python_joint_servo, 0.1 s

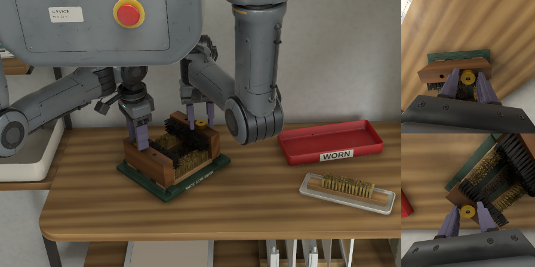R joints -2 1 -27 93 24 -91 -9, 388 -105 115, 0 0 -100, -21 98 0, 39. L joints -8 4 -30 100 -23 -91 -4, 309 46 115, 0 0 -100, 84 53 0, 39. Torso joints 604. Base. Camera -925 -237 985, 82 8 -57, 7 -100 -5
right.servo_j([-0.028, 0.024, -0.479, 1.628, 0.426, -1.594, -0.158])
right.gripper.move(0.039)
left.servo_j([-0.140, 0.070, -0.531, 1.748, -0.398, -1.593, -0.073])
left.gripper.move(0.039)
torso.move(0.604)
base.move(0.000, 0.000, 0.000)

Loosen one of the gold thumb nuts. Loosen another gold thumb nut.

right.servo_j([0.004, 0.016, -0.541, 1.594, 0.738, -1.595, 0.062])
left.servo_j([-0.131, 0.049, -0.483, 1.731, -0.611, -1.598, -0.373])
